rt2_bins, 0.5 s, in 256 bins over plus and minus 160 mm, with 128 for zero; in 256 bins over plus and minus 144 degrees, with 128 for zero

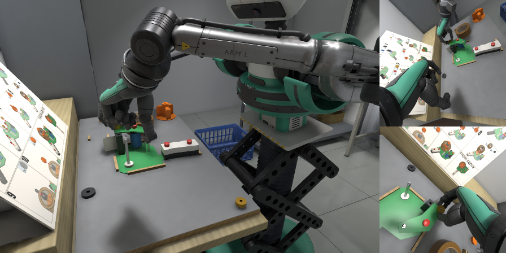R 544 -101 111, -1 2 -100, 98 19 -1, 16, tips 13 33 124, 25 64 125, 5 63 124, -10 41 58, -21 41 52. L 526 198 213, 1 -1 -100, -35 94 -1, 37, tips 15 -11 113, 15 -83 114, 7 -44 74, -10 -40 66, -21 -39 60. Base. Camera 587 643 440, -33 -84 -43, -93 36 -1

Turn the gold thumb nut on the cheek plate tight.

0 129 129 128 128 128 79 252 129 128 128 128 128 128 128 128 128 128 129 127 128 129 127 128 128 128 128 128 128 156 128 128 128 128 128 128 128 128 128 128 128 128 128 128 128 128 128 128
